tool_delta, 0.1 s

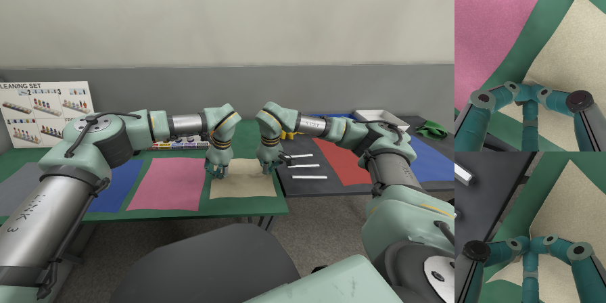R 161 466 390, 14 99 1, -99 14 -10, 0, tips 0 -8 143, 6 4 143, -6 4 142. L -40 464 369, -14 99 -1, 41 7 91, 0, tips 0 7 145, 6 -2 143, -9 -5 144. Base. Head -17 43. Camera 507, 0 69 73, 100 0 0

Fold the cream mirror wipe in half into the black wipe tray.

R500500495500500500516t500518488i477486480m522487482 L501500495t500492496i491503495m511506493 B500500500 E500500
